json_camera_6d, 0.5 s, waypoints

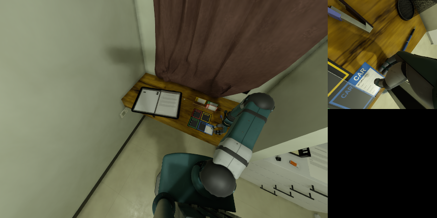R 448 188 976, -64 31 70, 63 73 25, 23, tips 15 28 124, 21 65 125, 4 66 125. Base. Camera 1735, 0 -57 -82
{"arm": {"position": [0.448, 0.188, 0.976], "rotation": [0.433, -0.606, 0.667, 0.632, 0.732, 0.254], "gripper": 0.023, "thumb": [0.015, 0.028, 0.124], "index": [0.021, 0.065, 0.125], "middle": [0.004, 0.066, 0.125]}, "base": [0.000, 0.000, 0.000]}

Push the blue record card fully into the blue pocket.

{"arm": {"position": [0.420, 0.177, 0.984], "rotation": [0.435, -0.603, 0.669, 0.639, 0.730, 0.242], "gripper": 0.024, "thumb": [0.015, 0.027, 0.124], "index": [0.021, 0.068, 0.125], "middle": [0.004, 0.066, 0.125]}, "base": [0.000, 0.000, 0.000]}
